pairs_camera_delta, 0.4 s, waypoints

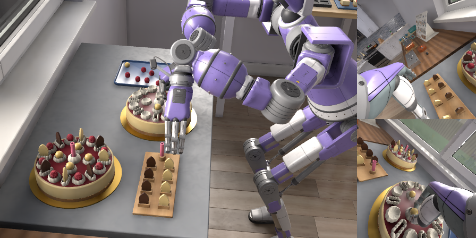R -26 -73 1567, -4 81 59, -96 13 -24, 9, tips 15 28 124, 16 61 126, 7 44 70, -10 41 62. L -17 44 1247, -4 81 59, 8 -59 81, 96, tips 15 12 123, 21 -106 124, 4 -106 125, -13 -107 122. Base. Camera 1756, 4 -81 -59

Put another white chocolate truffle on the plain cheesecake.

R: position x=+0 y=+2 z=+1 grip=+4 thumb thumb_x=+0 thumb_y=-2 thumb_z=+0 index index_x=+0 index_y=+3 index_z=+0 middle middle_x=+0 middle_y=+0 middle_z=+0 ring ring_x=+0 ring_y=-1 ring_z=+1 | L: position x=+1 y=+0 z=+0 | base forward=+0 left=+0 turn_left=+0.0
